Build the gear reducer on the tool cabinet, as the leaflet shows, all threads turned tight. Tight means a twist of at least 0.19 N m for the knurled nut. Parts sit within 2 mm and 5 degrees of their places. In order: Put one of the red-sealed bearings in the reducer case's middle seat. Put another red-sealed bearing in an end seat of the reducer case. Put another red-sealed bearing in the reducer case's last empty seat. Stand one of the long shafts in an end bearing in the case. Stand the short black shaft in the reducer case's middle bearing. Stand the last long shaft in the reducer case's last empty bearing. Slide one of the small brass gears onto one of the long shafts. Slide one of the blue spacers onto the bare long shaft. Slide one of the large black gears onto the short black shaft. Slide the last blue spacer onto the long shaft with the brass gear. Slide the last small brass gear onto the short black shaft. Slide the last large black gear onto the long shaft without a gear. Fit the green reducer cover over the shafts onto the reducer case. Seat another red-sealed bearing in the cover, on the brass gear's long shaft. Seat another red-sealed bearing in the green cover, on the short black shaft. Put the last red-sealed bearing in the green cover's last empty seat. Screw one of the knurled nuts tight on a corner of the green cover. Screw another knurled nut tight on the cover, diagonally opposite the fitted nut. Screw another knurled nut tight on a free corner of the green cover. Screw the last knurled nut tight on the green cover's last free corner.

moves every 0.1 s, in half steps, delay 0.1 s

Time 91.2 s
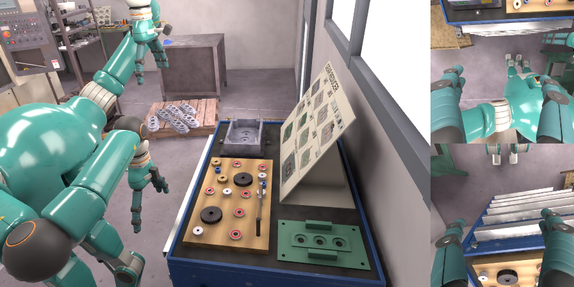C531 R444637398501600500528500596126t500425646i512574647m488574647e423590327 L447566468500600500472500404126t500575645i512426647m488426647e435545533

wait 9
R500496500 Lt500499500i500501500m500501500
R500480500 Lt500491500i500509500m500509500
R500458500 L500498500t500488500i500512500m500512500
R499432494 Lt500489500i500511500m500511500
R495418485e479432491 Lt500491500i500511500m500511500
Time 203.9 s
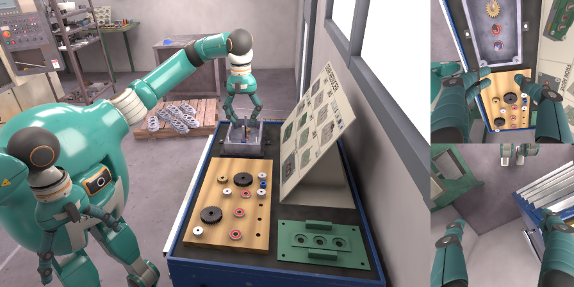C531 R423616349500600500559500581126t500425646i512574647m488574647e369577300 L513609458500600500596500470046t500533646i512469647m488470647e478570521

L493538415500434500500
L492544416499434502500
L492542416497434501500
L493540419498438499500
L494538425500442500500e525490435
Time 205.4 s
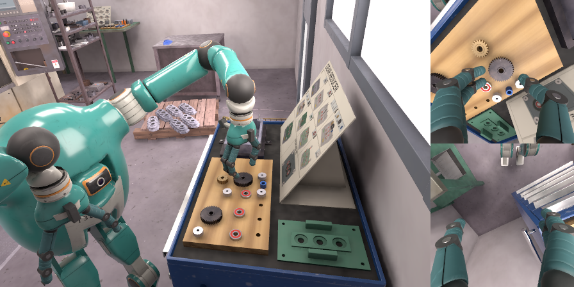C531 R423616349500600500559500581126t500425646i512574647m488574647e369577300 L510626420500600500578500563056t500537646i512463647m488464647e491565493

L499538497
L499540497
L501530498
L500516500
L499506502
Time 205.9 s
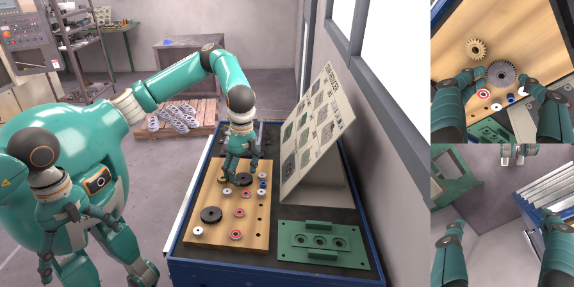C531 R423616349500600500559500581126t500425646i512574647m488574647e369577300 L510634420500600500578500563056t500537646i512463647m488464647e492568493

hold
Lt500496500i500505500m500505500
Lt500495500
Lt500495500i500506500m500505500
Lt500495500i500506500m500506500
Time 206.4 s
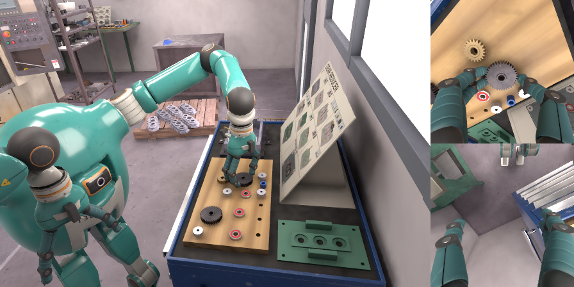C531 R423616349500600500559500581126t500425646i512574647m488574647e369577300 L510635420500600500578500563050t500534646i512467647m488467647e492568493

Lt500495500i500506500m500506500
Lt500498499i500502499m500502499
Lt500493498i500504498m500504498
Lt500489497i500507498m500507498
Lt500488497i500509498m500508498
Lm500509498
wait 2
L501480506
L504460517
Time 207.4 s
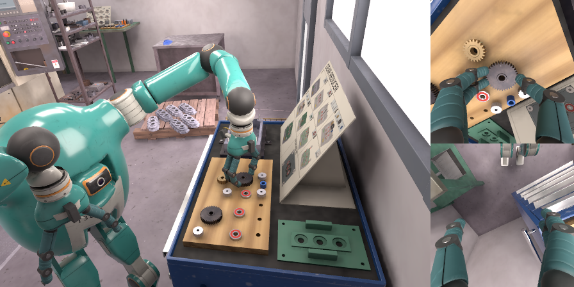C531 R423616349500600500559500581126t500425646i512574647m488574647e369577300 L510634420500600500578500563044t500531645i512470646m488470646e492568493

L508448543500502500500
L512448570500506500500
L516454589500508500500
L519462596500506500500
L518466597500506500500
